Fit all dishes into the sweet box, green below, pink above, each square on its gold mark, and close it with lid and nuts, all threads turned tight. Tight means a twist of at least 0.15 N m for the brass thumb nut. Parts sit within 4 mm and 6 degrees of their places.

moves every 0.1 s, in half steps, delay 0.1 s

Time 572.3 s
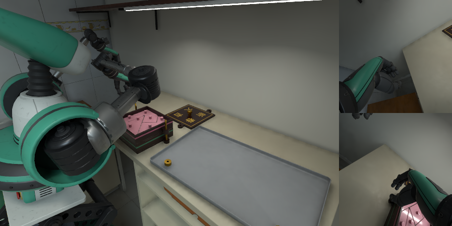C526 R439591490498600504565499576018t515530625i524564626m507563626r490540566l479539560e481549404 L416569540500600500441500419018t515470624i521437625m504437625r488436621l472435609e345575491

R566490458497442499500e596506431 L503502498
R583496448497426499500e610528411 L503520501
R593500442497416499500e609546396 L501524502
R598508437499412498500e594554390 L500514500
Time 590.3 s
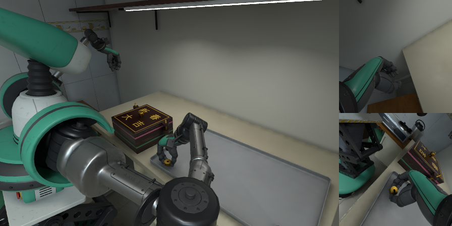C526 R497625398500600500422500563019t515530624i524564625m506563625r490540564l479539557e508572303 L417570540500600500441500419018t515470624i521437625m504437625r488436621l472435609e344575490

Rt502521493i498488496m499490496r500500497l501500498
Rm500490496l500500498
Rt501521493r500500497l500500498
hold
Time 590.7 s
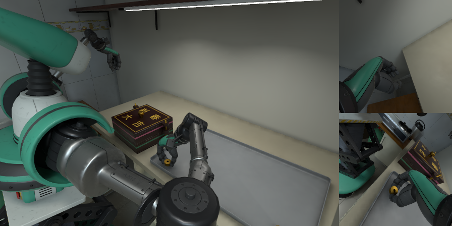C526 R497625398500600500422500563019t515530624i523564625m506562625r490540561l479539555e508572303 L417570540500600500441500419018t515470624i521437625m504437625r488436621l472435609e344575490

R500498500i499488497r500501497l500501498
R500488500
R498474501
R495450507498502501500r500501498l500501499
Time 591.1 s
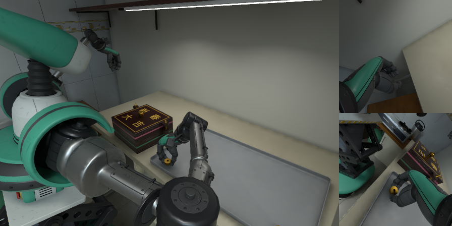C526 R497623398500600500422500563018t515530624i524564626m506562625r490541558l479540552e508572303 L417570540500600500441500419018t515470624i521437625m504437625r488436621l472435609e344575490

R492430518498506501500
R479416540500512500500
R465412564500516500500r499501499l500501499
R452412590500524500500e537496585
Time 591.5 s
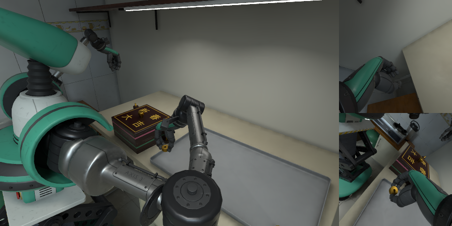C526 R494609404500600500426500567018t515530624i524564626m506562625r490542556l478541552e510571307 L417570540500600500441500419018t515470624i521437625m504437625r488436621l472435609e344575490

R445412608500530500500
R437414615500532500500
R434422619500532500500
R434442619502532499500e507464632
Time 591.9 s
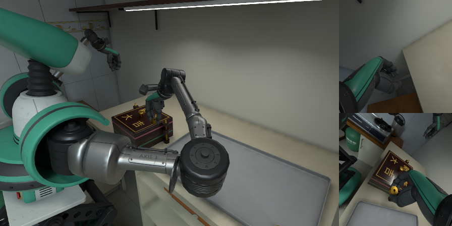C526 R481589430500600499444501583018t515530624i524564626m506562625r490543556l478542551e519568336 L417570540500600500441500419018t515470624i521437625m504437625r488436621l472435609e344575490

R434462619502532499500e494462626
R436482618502534499500e482466621
R436498618502534499500e471472618
R434512619502532499500e461478613
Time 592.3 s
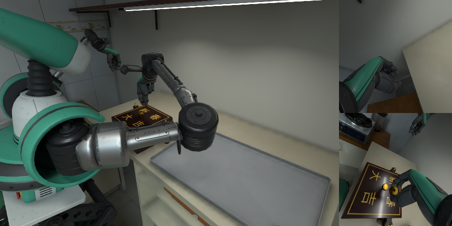C526 R470584452500600498462502592018t515530624i524564626m506562625r490543556l478542551e518562356 L417570540500600500441500419018t515470624i521437625m504437625r488436621l472435609e344575490

R436524618503532498500e450480610
R444534604503530498500
R453540587504524500500
R468534560503518501500
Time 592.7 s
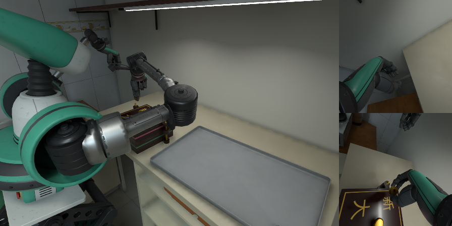C526 R458589475500600498483502598018t515530624i524564626m506562625r490543556l478542551e509558380 L417570540500600500441500419018t515470624i521437625m504437625r488436621l472435609e344575490

R482522536503512501500
R494510517
R499504505
hold
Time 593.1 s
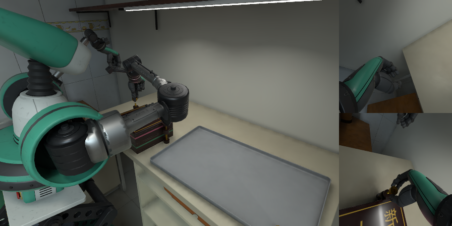C526 R454593482499600499490501599018t515530624i524564626m506562625r490543556l478542551e503559388 L417570540500600500441500419018t515470624i521437625m504437625r488436621l472435609e344575490

hold
hold
R502502499
R502506499
R500508500501500497500
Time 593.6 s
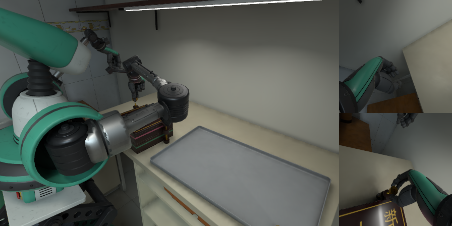C526 R454593482499600500490500599018t515530624i524564626m506562625r490543556l478542551e503559387 L417570540500600500441500419018t515470624i521437625m504437625r488436621l472435609e344575490

R500508500
R499508498
R501510497
R500512500
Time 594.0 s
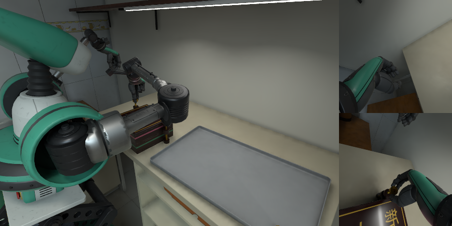C526 R454595482501600500490500599018t515530624i524564626m506562625r490543556l478542551e503560387 L417570540500600500441500419018t515470624i521437625m504437625r488436621l472435609e344575490

R500512500
R500510500t503521493i498488496m500491497
R500498500
hold
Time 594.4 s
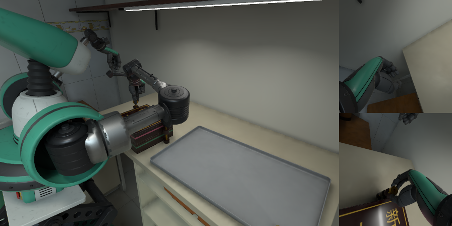C526 R455597482501600500490500599018t514530624i524563626m506562625r490543556l478542551e504561387 L417570540500600500441500419018t515470624i521437625m504437625r488436621l472435609e344575490

hold
R499500498
hold
hold
